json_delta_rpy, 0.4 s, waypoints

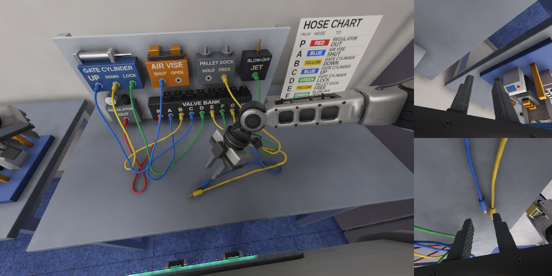R 327 -53 75, -19 46 -87, -93 -38 0, 31. L 430 451 180, 41 29 -87, -57 82 0, 30. Base. Head -7 52. Camera 115 -9 513, 61 -8 -79, -12 -99 0

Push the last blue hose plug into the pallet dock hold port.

{"right": {"position": {"x": -7.4, "y": 16.8, "z": -28.2}, "rotation": {"roll": 0.0, "pitch": 0.1, "yaw": 0.1}, "grip": 0.19}, "left": {"position": {"x": 0.3, "y": 0.1, "z": -0.3}}, "base": {"forward": 0.2, "left": 0.0, "turn_left": 0.0}, "head": {"pan": 0.0, "tilt": -0.2}}
